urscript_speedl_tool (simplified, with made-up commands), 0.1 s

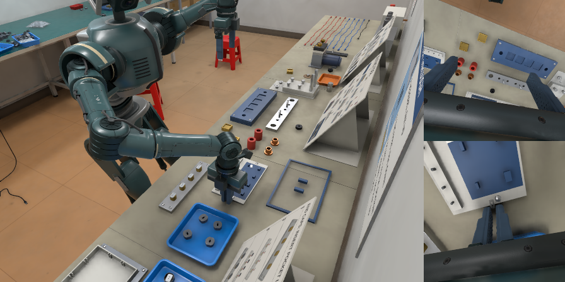R 23 707 640, -1 100 1, 83 1 -56, 8. L 40 403 1092, 0 100 0, 39 0 92, 110. Base. Camera 725, -2 60 80, 100 3 0

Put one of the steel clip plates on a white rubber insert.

right: speedl(in_tool([-0.003, 0.006, 0.000, 0.00, 0.00, 0.00]), a=5)
right: rq_move(244)
left: speedl(in_tool([0.000, 0.000, 0.000, 0.00, 0.00, 0.00]), a=5)
left: rq_move(0)
set_base([0.000, 0.000, 0.00])
